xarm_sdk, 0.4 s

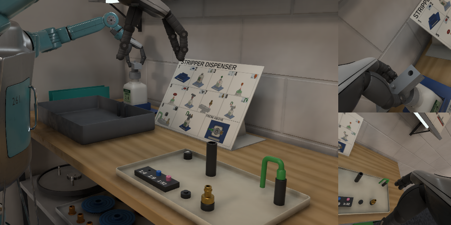R 501 -281 334, 0 0 -100, 100 0 0, 96, tips 15 -12 123, 21 106 124, 4 106 125. L 470 626 226, -1 0 -100, -98 -22 1, 28, tips 15 -25 124, 23 -69 125, 6 -68 125. Base. Camera 470 -975 381, 10 97 -23, 100 -10 1
right.set_servo_cartesian([501.3, -280.8, 334.0, 180.0, 0.0, 90.0])
right.set_gripper_position(850)
right.move_thumb(15.0, -11.9, 123.1)
right.move_index(21.2, 105.6, 124.3)
right.move_middle(4.0, 106.2, 125.3)
left.set_servo_cartesian([469.6, 626.0, 226.0, 179.7, 0.2, -77.5])
left.set_gripper_position(250)
left.move_thumb(14.6, -25.2, 124.3)
left.move_index(23.3, -68.5, 125.0)
left.move_middle(6.3, -68.4, 125.3)
base.move(0.0, 0.0, 0.0)

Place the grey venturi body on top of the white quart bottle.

right.set_servo_cartesian([501.6, -280.8, 333.9, 180.0, 0.0, 90.0])
left.set_servo_cartesian([469.9, 626.0, 224.8, 179.9, -0.2, -116.0])
left.set_gripper_position(120)
left.move_thumb(16.4, -49.4, 117.3)
left.move_index(22.7, -57.5, 122.1)
left.move_middle(5.4, -55.9, 120.4)
base.move(0.1, -0.1, 0.0)
